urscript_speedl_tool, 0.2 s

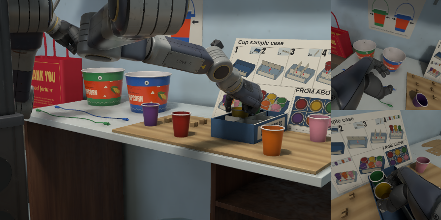R 213 239 1266, -9 73 68, 99 0 13, 34, tips 15 12 125, 15 80 126, 6 44 72, -10 40 64, -22 39 58. L -232 88 1443, 70 71 -6, -8 0 -100, 28, tips 15 -25 124, 23 -68 126, 7 -69 125, -10 -40 66, -21 -39 59. Base. Camera 319, 0 19 98, 100 1 0

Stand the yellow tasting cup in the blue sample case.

speedl(in_tool([0.000, 0.000, 0.000, 0.00, 0.00, 0.00]), a=5) # right
rq_move(154) # right
set_thumb([-0.004, -0.015, 0.000]) # right
set_index([0.001, 0.024, 0.001]) # right
set_middle([0.000, 0.000, 0.000]) # right
set_ring([0.000, 0.000, 0.000]) # right
set_little([0.000, 0.000, 0.000]) # right
speedl(in_tool([0.000, 0.000, 0.000, 0.00, 0.00, 0.00]), a=5) # left
rq_move(181) # left
set_thumb([0.000, 0.000, 0.000]) # left
set_index([0.000, 0.000, 0.000]) # left
set_middle([0.000, 0.000, 0.000]) # left
set_ring([0.000, 0.000, 0.000]) # left
set_little([0.000, 0.000, 0.000]) # left
set_base([0.000, 0.000, 0.00])
